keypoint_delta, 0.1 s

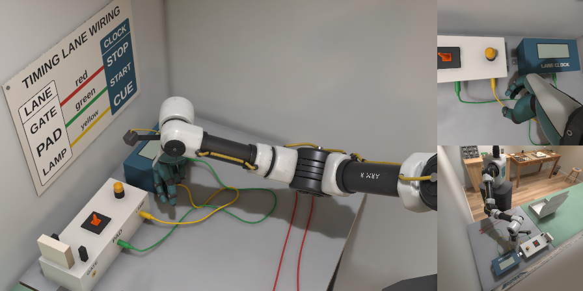R -109 968 854, 15 82 -55, -39 56 73, 24, tips 15 27 124, 24 66 125, 7 67 125, -10 41 66, -21 39 59. Base. Camera 1052, 0 68 73, 100 -1 0

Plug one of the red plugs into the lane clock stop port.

R495494497539507528525500509t500500500i500501500m500501500r500500500l500500500 B500500500
